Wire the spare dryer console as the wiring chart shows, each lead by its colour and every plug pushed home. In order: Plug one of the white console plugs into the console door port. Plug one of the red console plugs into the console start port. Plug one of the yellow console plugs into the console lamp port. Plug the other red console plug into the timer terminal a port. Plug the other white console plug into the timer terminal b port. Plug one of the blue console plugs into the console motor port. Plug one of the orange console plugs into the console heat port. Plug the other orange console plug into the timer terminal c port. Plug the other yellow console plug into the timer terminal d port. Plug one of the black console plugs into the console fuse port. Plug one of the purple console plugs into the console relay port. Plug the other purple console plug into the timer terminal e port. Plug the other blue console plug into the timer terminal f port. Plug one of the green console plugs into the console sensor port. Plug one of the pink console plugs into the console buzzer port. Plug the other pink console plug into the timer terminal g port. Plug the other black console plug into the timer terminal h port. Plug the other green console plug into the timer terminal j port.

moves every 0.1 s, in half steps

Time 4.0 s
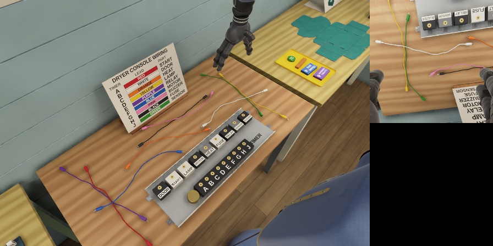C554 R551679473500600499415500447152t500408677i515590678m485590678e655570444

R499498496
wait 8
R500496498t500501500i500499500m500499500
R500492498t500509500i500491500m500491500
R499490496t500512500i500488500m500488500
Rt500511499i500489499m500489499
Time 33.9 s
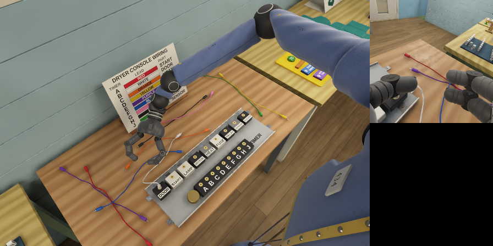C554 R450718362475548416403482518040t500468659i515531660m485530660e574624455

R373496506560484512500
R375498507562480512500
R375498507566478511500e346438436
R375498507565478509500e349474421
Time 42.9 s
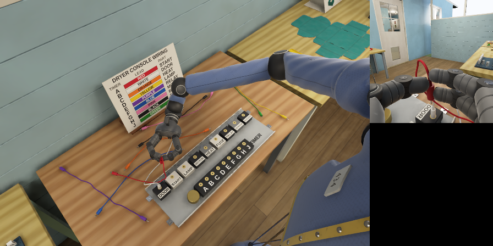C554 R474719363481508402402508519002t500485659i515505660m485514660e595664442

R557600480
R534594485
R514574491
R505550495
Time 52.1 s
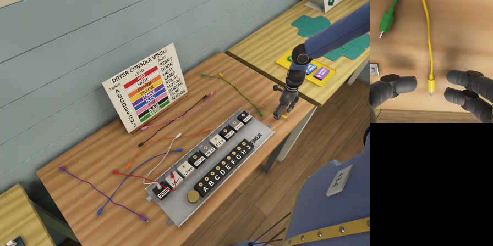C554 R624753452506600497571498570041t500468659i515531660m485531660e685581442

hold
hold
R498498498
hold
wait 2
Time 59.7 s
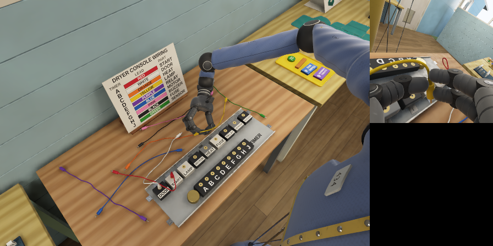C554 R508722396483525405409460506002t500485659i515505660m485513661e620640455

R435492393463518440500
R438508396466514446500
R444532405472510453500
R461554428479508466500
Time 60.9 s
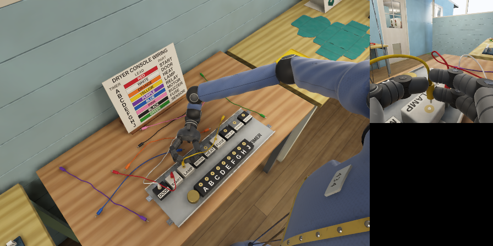C554 R493739373480507402402507520002t500485659i515505660m485513661e604668440

R502484498t500507497m500493497e498488509
R502464498
R505438503502500500500
R509418513
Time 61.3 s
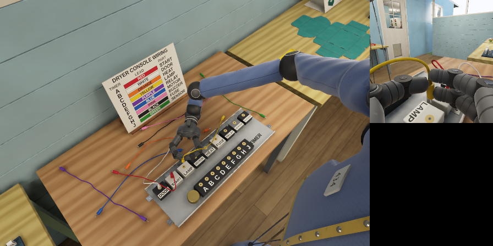C554 R494731374480508402402507520002t500485659i515505660m485513661e608665442

R515402532504504497500
R520396549507506494500
R527396562509508494500
R528400568507510494500
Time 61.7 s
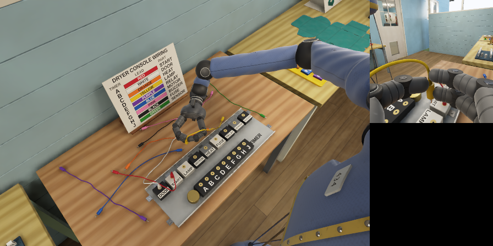C554 R498710385476515404404509526002t500485659i515505660m485513661e621655448

R531404573507510494500e566428525
R530406576509512494500e562422526
R530408578511512494500
R532410575511514494500
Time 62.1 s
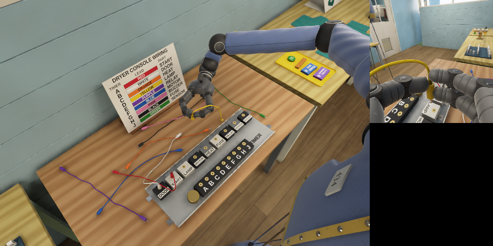C554 R504691402468523408407511535002t500485659i515505660m485513661e636639453

R532408577509516494500
R532410577509516494500
R533414579509516494500
R533416583509518494500
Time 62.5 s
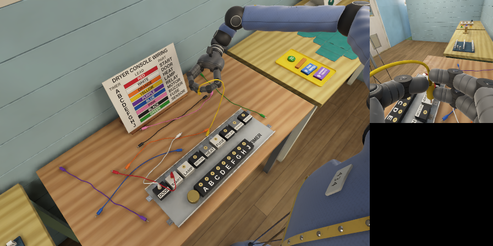C554 R510673420459532415413513547002t500485659i515505660m485513661e651622454

R534422587509518496500
R537430590509518496500
R538440596507518496500
R541448602507518496500
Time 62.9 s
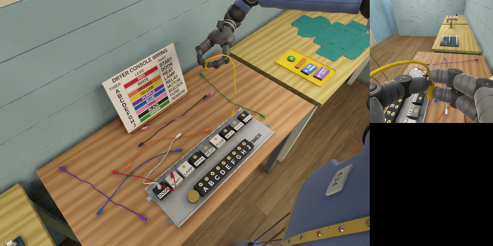C554 R518659441449538423420511559002t500485659i515505660m485513661e662605453

R542458606505516497500
R542468608505516497500
R543476610506516499500
R545482609506516499500
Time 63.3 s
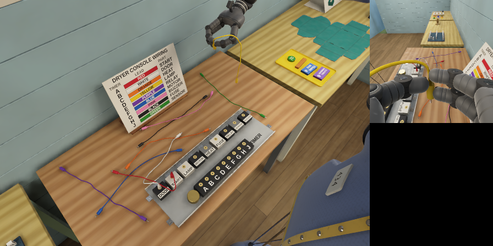C554 R526653466441542431428510568002t500485659i515505660m485513661e667596452

R544486603504514499500
R540490594502510500500
R531492573502506500500e457534517
R523494551502504498500e458524515
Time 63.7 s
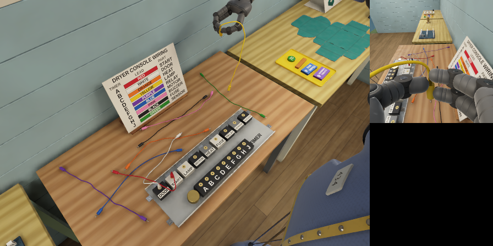C554 R534652486436543436433509574002t500485659i515505660m485513661e664599453

R514494528e466514511
R505496505e475512507
R500498492502500500500e485512507
Re487514507
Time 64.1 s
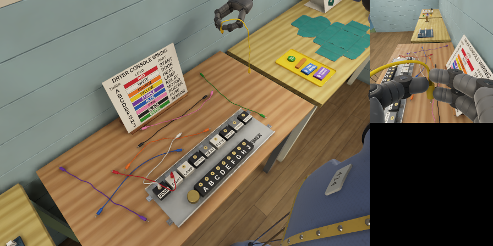C554 R535651489436544437434509574002t500485659i515505660m485513661e662599454

hold
hold
hold
hold
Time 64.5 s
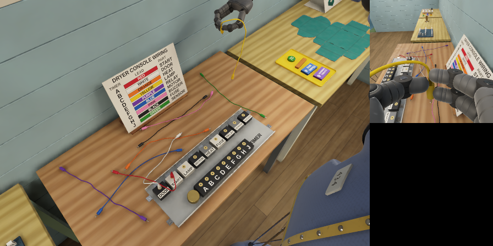C554 R535651489436544437433509574002t500485659i515505660m485513661e661599454

hold
hold
hold
hold
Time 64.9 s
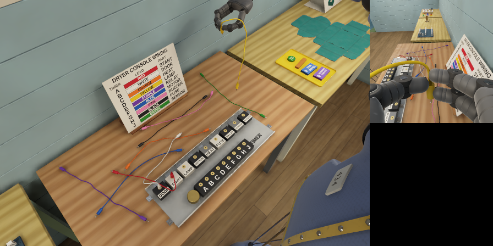C554 R535651489436544437433509574002t500485659i515505660m485513661e662599454

hold
hold
hold
hold
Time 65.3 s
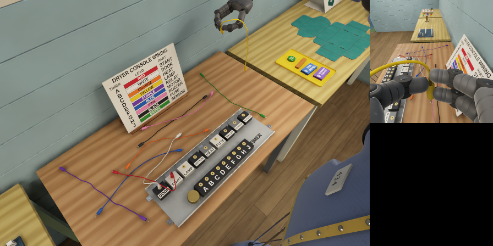C554 R535651489436544437433509574002t500485659i515505660m485513661e662599454

hold
hold
hold
hold
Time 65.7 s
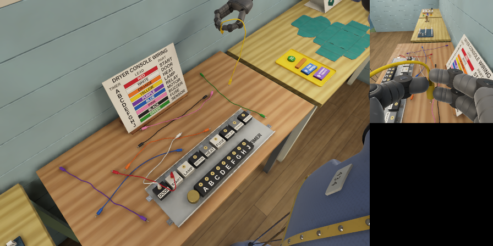C554 R535651489436544437433509574002t500485659i515505660m485513661e662599454

hold
hold
hold
hold
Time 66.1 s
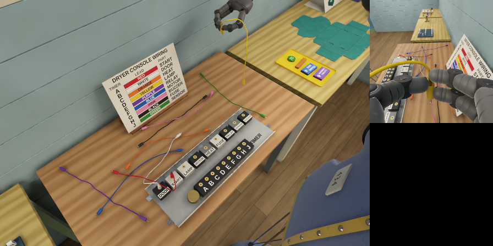C554 R535651489436544437433509574002t500485659i515505660m485513661e662599454

hold
hold
hold
hold
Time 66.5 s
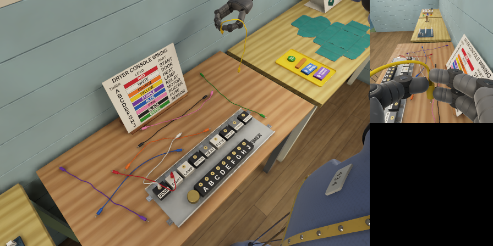C554 R535651489436544437433509574002t500485659i515505660m485513661e662599454

hold
hold
hold
hold
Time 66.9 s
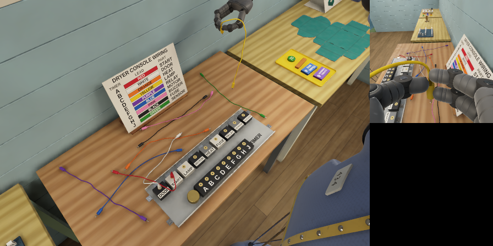C554 R535651489436544437433509574002t500485659i515505660m485513661e662599454

hold
hold
hold
hold
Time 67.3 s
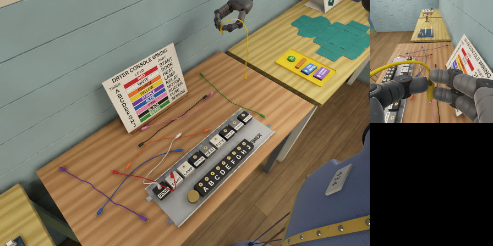C554 R535651489436544437433509574002t500485659i515505660m485513661e662599454

hold
hold
hold
hold
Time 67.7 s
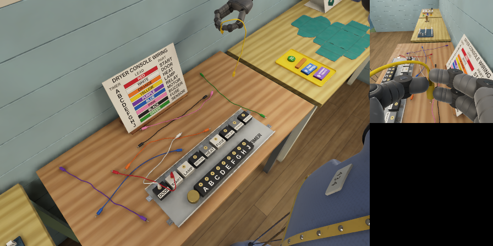C554 R535651489436544437433509574002t500485659i515505660m485513661e662599454

hold
hold
hold
hold
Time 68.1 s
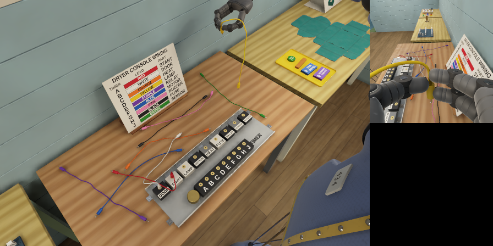C554 R535651489436544437433509574002t500485659i515505660m485513661e662599454

hold
hold
hold
hold
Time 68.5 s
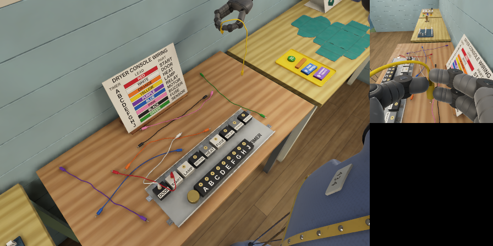C554 R535651489436544437433509574002t500485659i515505660m485513661e662599454

hold
hold
hold
hold
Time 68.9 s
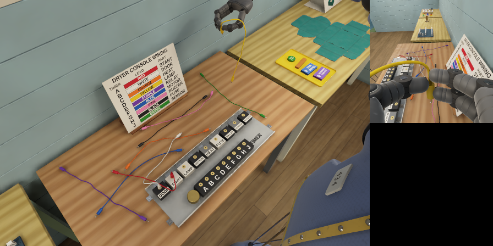C554 R535651489436544437433509574002t500485659i515505660m485513661e662599454

hold
R491506486e491506506
R477518476500500500500e492502502
R460532463
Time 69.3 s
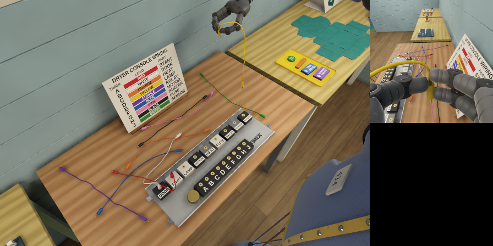C554 R531654486436544437433509574002t500485659i515505660m485513661e662599454

R448546454500498500500
R435560444498496500500
R426568438496492503500
R421570434496490503500
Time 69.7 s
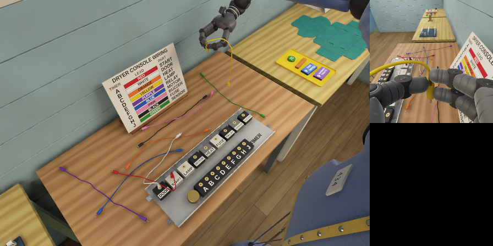C554 R517668475439542433430510570002t500485659i515505660m485513661e655607456

R421572432496490501500
R421570432496488503500
R423570434495486503500
R423570434495486503500e401560506
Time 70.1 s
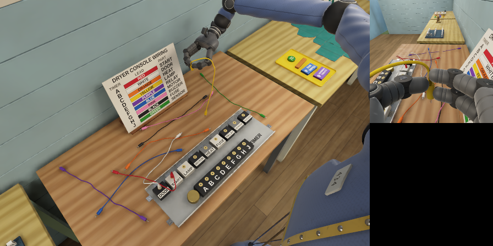C554 R500684461445538425423512563002t500485659i515505660m485513661e639622458

R423570432495486503500e398554502
R431568424495486503500
R442566414493484506500
R458560404493484506500
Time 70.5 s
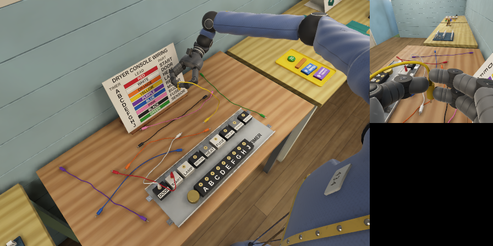C554 R486699445453532418416512553002t500485659i515505660m485513661e621633457

R468556394491486506500
R480552390491486506500
R485550387491486506500
R491544386491488506500e474548483
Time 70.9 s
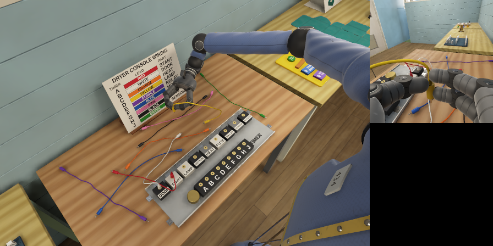C554 R482710421461524411410511543002t500485659i515505660m485513661e613645453

R498540382489488508500e486546480
R512532381489488508500
R525522381491490506500
R534516379491490506500
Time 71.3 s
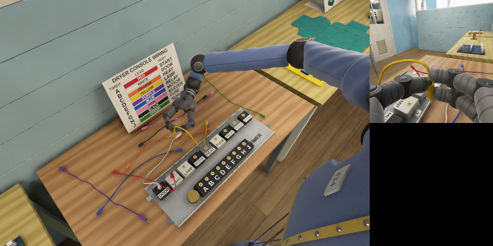C554 R485717396468516407406510534002t500485659i515505660m485513661e614655448

R539516382491492506500
R537534390491492506500
R532556406493494506500
R520574437495496503500
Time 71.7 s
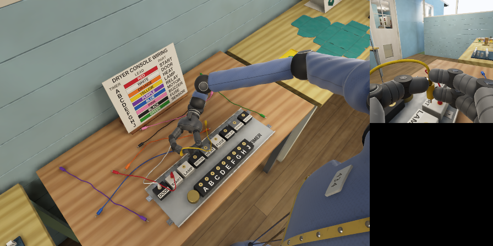C554 R492726375472509404404507529002t500485659i515505660m485513661e619664443

R510582467496498503500
R504570489e464514493
R503548495e471504500
R502522500e484502499
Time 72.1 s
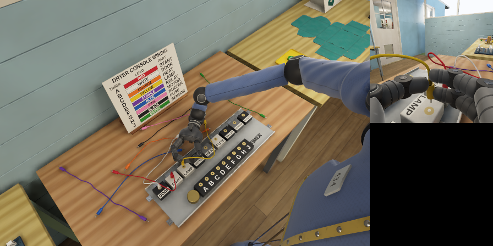C554 R493739373473507404404507528002t500485659i515505660m485513661e613669440

hold
hold
hold
hold
R502498498
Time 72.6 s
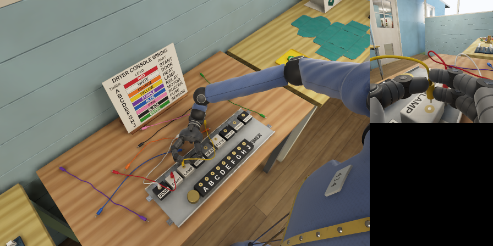C554 R493740373473508404404507528002t500485659i515505660m485513661e613669440

R504500499
R507502503
R507502503
hold
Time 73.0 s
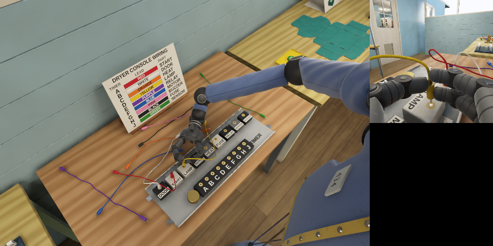C554 R494740374472508404404507528002t500485659i515505660m485513661e613669440

R502500498
R499504496
R499506494
R501504494
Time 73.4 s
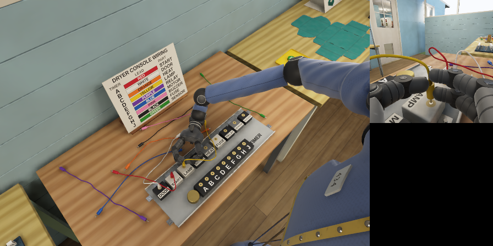C554 R494742373473508404404507528002t500485659i515505660m485513661e613670440

R501504494
R501504496
R502504498
R502506498
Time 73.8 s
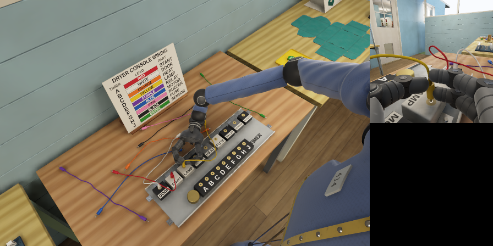C554 R494743373472508404404507528002t500485659i515505660m485513661e612670439

R502506498
hold
hold
R502500498
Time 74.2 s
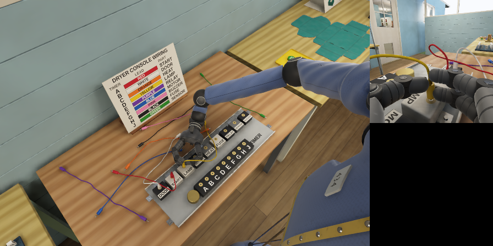C554 R494744373473508404404507528002t500485659i515505660m485513661e612670439

hold
Rt500510495i500492496m500491495
R502504498t500514492i500489493m500487493
R502508498
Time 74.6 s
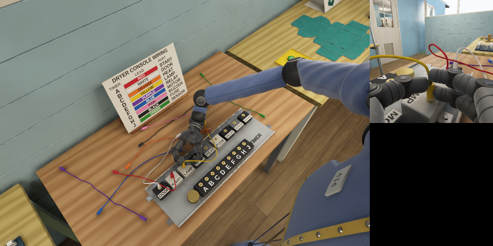C554 R494744373472508404404507528001t500485659i515505660m485513661e611670439

R502512498i500489493
R502514498t500514491
R504516497m500487493
R502512498
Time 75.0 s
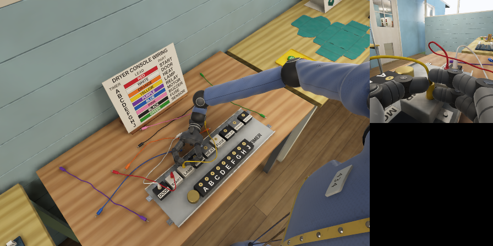C554 R494745373473507404404507528001t500485659i515505660m485513661e610671439

hold
hold
R504508497t500514492i500490494m500488493
R504504497t500506496i500499497m500496496
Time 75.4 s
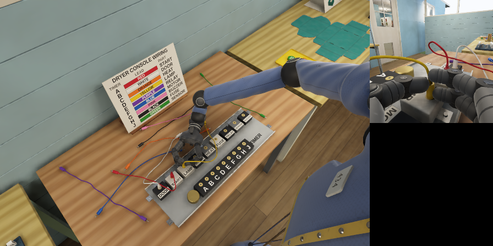C554 R494745373473508404404507528001t500485659i515505660m485513661e610671439

R504500497t500493500i500510499m500509498
R504498497t500484501i500525501m500514499
Rt500481502i500523500m500517500
Rt500488501m500513501
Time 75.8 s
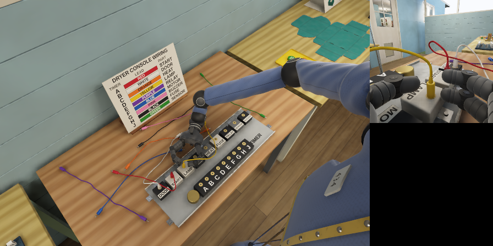C554 R494746373473508404404507528035t500469660i515527660m485527660e611671439

Rm500506500
Ri500502500
Rt500501499
R500496500
R493490518t500501499
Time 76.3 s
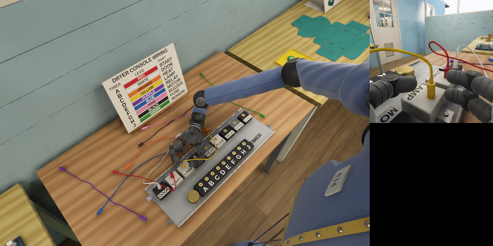C554 R494745373472508404404507528040t500468659i515530660m485531660e611671439

R487480537
R483454546505498503500
R485426544511498506500
R491396528523498512500
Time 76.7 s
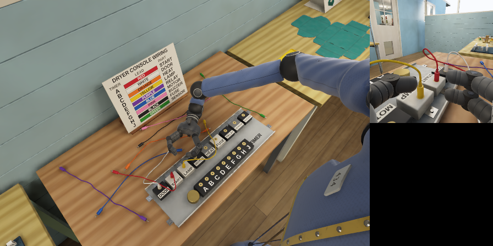C554 R491737383473511404404504528040t500468659i515530660m485531660e610664443

R497380507533496520500
R490372492540492525500e543422538
R474380485544490528500e512424538
R440410478549486529500
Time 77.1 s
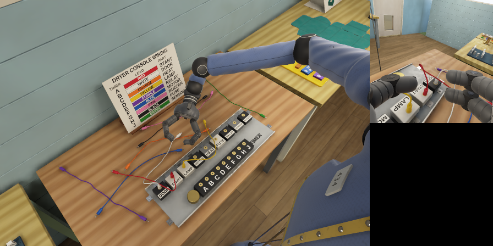C554 R488712383474533409404480521040t500468659i515530660m485531660e618649451

R408444470553484528500
R387474466555478528500
R383492465557474527500
R383498465559470527500
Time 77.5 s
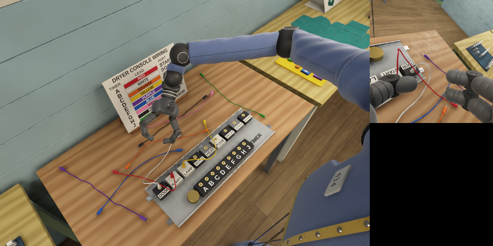C554 R466706377477560424410458494040t500468659i515530660m485531660e594644453

R383498465560468524500
R383498467559464521500
R383502467559462519500e324444460
R383514469558460515500
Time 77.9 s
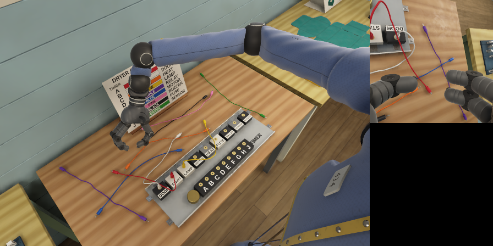C554 R440708371482584448425455452040t500468659i515530660m485531660e559635447

R390530471557460509500
R414564477552462506500
R442594485548462504500
R472618493543464501500
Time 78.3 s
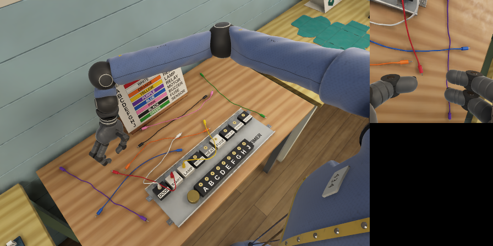C554 R421721368488597478447475419040t500468659i515530660m485531660e529628432

R487624497538468498500e430514437
R495620497532474498500e435500444
R495606497524480497500e447502450
R498584498514490499500
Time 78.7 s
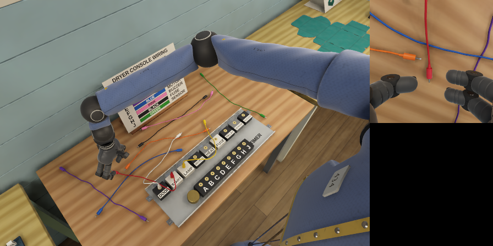C554 R418745369493600498465496407040t500468659i515530660m485531660e515629420

R502560498
R504530499502500502500
R504510497
R503500495500500500500
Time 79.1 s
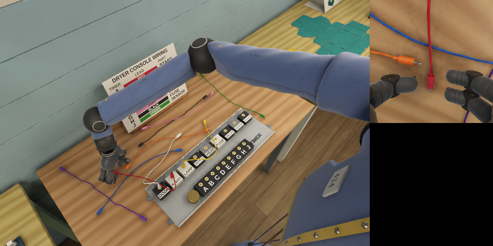C554 R418753369493600501466498406040t500468659i515530660m485531660e514632418

hold
Rt500504500i500496500m500496500
R501502496t500505500i500495500m500495500
R501506496i500495500m500495500
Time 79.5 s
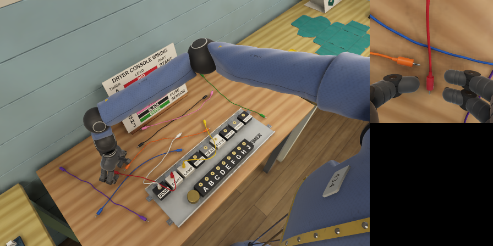C554 R418754368493600501466498406033t500472659i515527660m485527660e514633417

R501510496500498500500t500503500i500495500m500495500
R501512496t500502500i500495500m500495500
R502514498500498500500t500503500i500495500m500495500
R502516498t500503500i500495500m500495500
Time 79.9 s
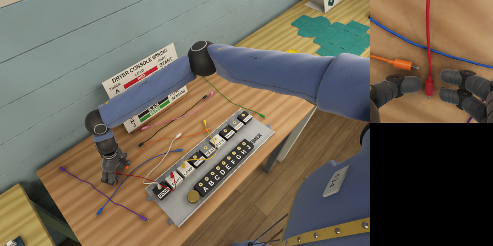C554 R419757368493600500467498405024t500475659i515521660m485522660e514634416

R502514498t500504500i500495500m500495500
R502510498t500504499i500495500m500495500
Rt500504499i500495500m500495500
Rt500504500i500495500m500495500
